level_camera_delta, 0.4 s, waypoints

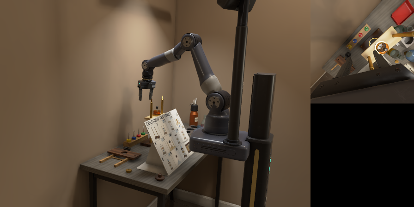R -58 295 1774, -7 99 12, 84 0 55, 67. Base. Camera 614, 0 18 98, 100 -3 0

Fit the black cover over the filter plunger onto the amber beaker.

R421588420492543496506 B500500500
